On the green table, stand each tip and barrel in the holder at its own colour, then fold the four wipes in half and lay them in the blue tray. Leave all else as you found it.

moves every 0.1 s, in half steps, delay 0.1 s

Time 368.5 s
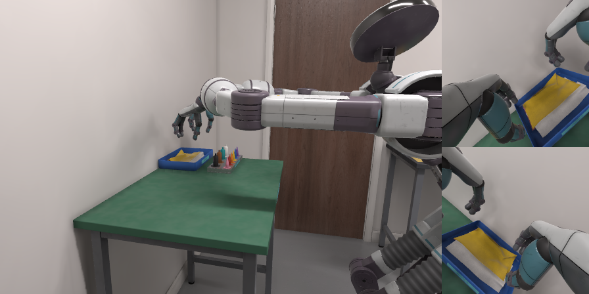C512 R478558646489599502401489507060t521518653i530598654m506598655e623518656 L466558595490599503591510459061t521482653i530401655m506401655e526517470

R548468464t501489500i500511500m500511500 L544470449498500494500t501511500i500489500m500489500
R553474460498500494500t500489500i500511500m500511500e537484513 L547476444496500495500t501511500i500489500m500489500
R556480454498500494500t500491500i500509500m500509500e534484511 L550484439496500495500t500509500i500492500m500491500
R557486449498500494500e536490511 L552488434498500494500i500495500
R557490445 L554490431498500494500
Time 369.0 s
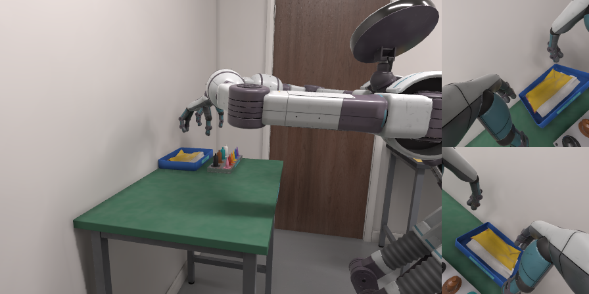C512 R490550638493600502401492508091t521502654i530614655m505614655e632514660 L477551582492600502591508459092t522498654i530385655m506386655e523513455

R557494443499498496500 L553494429
R559496442498498494500 L553496429498500494500
R557496443 L551496430
R557494443499500496500e531492508 L553496429
R559494444 L554496431497500497500
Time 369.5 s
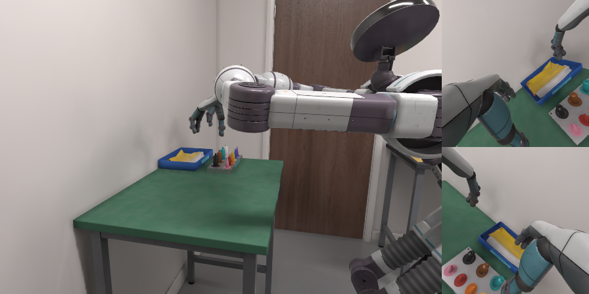C512 R507548621495600501400495507099t521498653i530618655m505618655e641514662 L493548562495600502591505459100t521502653i530382655m506382655e523513435

R561494442499500496500 L553494429496500495500
R559496442 L553494429
R557496443496500495500 L553496429
R557494445 L554496431499500496500
R554494448499500496500e516488504 L552496434
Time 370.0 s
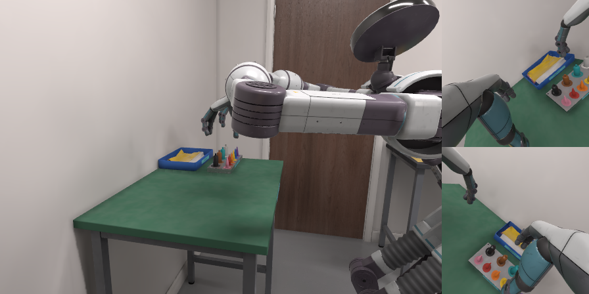C512 R523547605497600500400497507099t521498653i530618655m505618655e648513664 L507547543496600501591504459100t521502653i530382655m506382655e526512417

R551496451 L549496437496500495500
R546496454499500496500 L544494440
R539498460 L540496448
R533496468 L533498456
R529496471 L529498463
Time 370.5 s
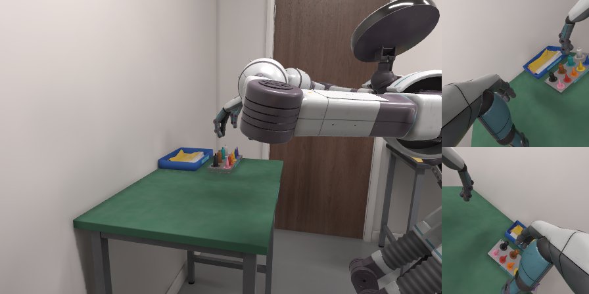C512 R537545593499600500400499508099t521498653i530618655m505618655e651511664 L520546526498600501591502459100t521502653i530382655m506382655e531512402

R525498477499500496500 L523498469499500496500
R519500480 L518498474
R513500486 L514500482
R510500491 L509500489
hold
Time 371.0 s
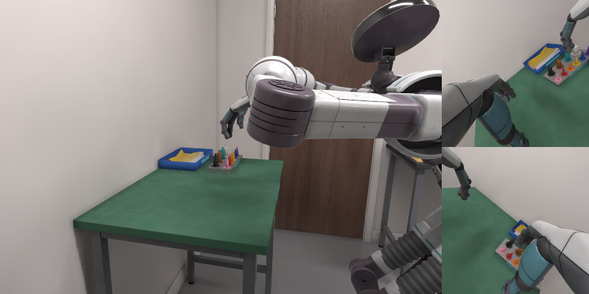C512 R543545586500600500400500508099t521498653i530618655m505618655e652511664 L526545518500600500591500459100t521502653i530382655m506382655e534512394

hold
L500500500
hold
hold
hold
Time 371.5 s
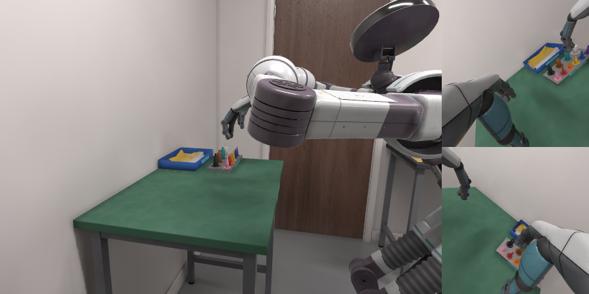C512 R543545586500600499400500508099t521498653i530618655m505618655e652511664 L527545518500600500591500459100t521502653i530382655m506382655e534512394

hold
hold
hold
hold
hold
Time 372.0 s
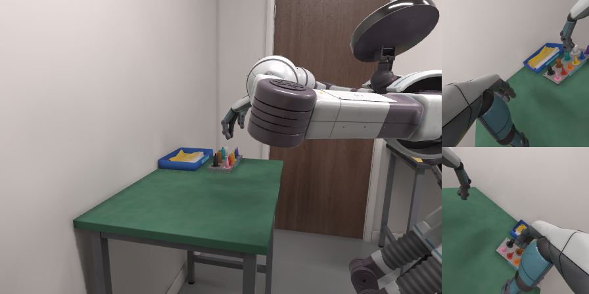C512 R543545586500600499400500508099t521498653i530618655m505618655e652511664 L527545518500600500591500459100t521502653i530382655m506382655e534512394

hold
hold
hold
hold
hold
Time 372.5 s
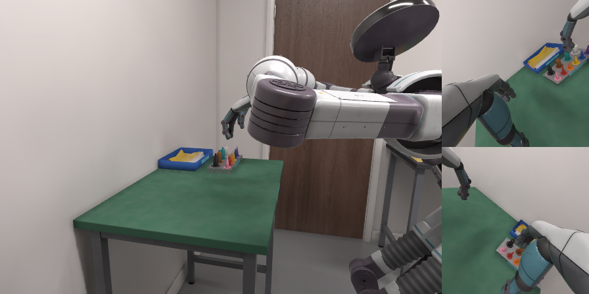C512 R543545586500600499400500508099t521498653i530618655m505618655e652511664 L527545518500600500591500459100t521502653i530382655m506382655e534512394

done
